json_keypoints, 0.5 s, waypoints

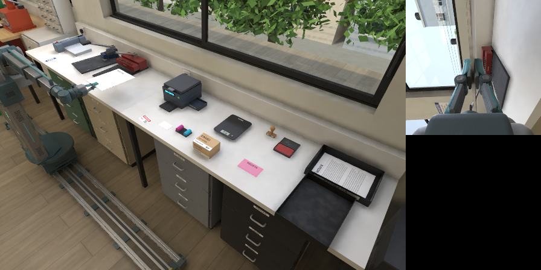R 312 -741 165, 100 -4 -2, -2 0 -100, 3. Base. Camera -422 -2376 1101, 57 49 -66, 65 -76 -1
{"arm": {"points": [192.5, -736.2, 167.7, 312.6, -740.7, 176.8, 312.1, -740.6, 153.4]}, "base": [0.0, 0.0, 0.000]}

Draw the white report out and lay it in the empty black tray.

{"arm": {"points": [193.3, -735.0, 166.6, 313.3, -740.0, 174.9, 313.1, -739.9, 154.8]}, "base": [0.1, -157.7, 0.000]}
